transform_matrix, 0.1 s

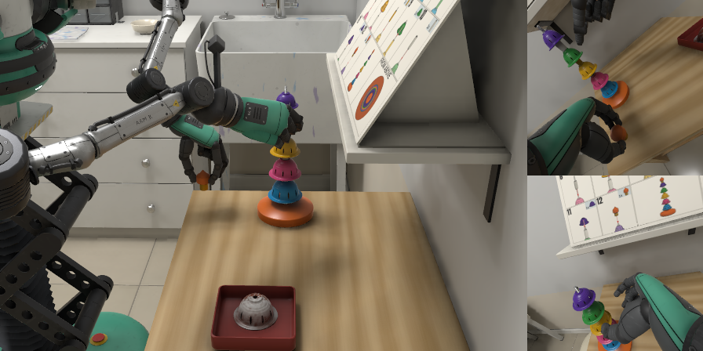R 575 -53 228, 19 77 -61, 97 -23 1, 35, tips 15 12 124, 15 81 126, 7 43 74, -10 40 66, -21 39 60. L 417 13 86, 1 0 -100, -100 0 -1, 23, tips 15 -25 124, 24 -63 125, 6 -63 125, -10 -42 56, -22 -42 51. Base. Camera 590 -1102 653, -4 89 -45, 100 4 -1
right matrix: 0.132 0.973 0.190 0.575 0.595 -0.231 0.770 -0.053 0.793 0.012 -0.610 0.228; gripper: 0.035; thumb: 0.015 0.012 0.124; index: 0.015 0.081 0.126; middle: 0.007 0.043 0.074; ring: -0.010 0.040 0.066; little: -0.021 0.039 0.060
left matrix: 0.003 -1.000 0.013 0.417 -1.000 -0.003 0.002 0.013 -0.002 -0.013 -1.000 0.086; gripper: 0.023; thumb: 0.015 -0.025 0.124; index: 0.024 -0.063 0.125; middle: 0.006 -0.063 0.125; ring: -0.010 -0.042 0.056; little: -0.022 -0.042 0.051
base: 0.000 0.000 0.000

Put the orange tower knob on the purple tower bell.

right matrix: 0.146 0.965 0.219 0.578 0.534 -0.263 0.803 -0.030 0.833 0.000 -0.554 0.218; little: -0.021 0.039 0.059
left matrix: 0.043 -0.999 0.012 0.417 -0.999 -0.043 0.004 0.027 -0.003 -0.012 -1.000 0.134; gripper: 0.008; thumb: 0.017 -0.043 0.120; index: 0.022 -0.054 0.123; middle: 0.005 -0.055 0.122; ring: -0.011 -0.043 0.055; little: -0.021 -0.042 0.051
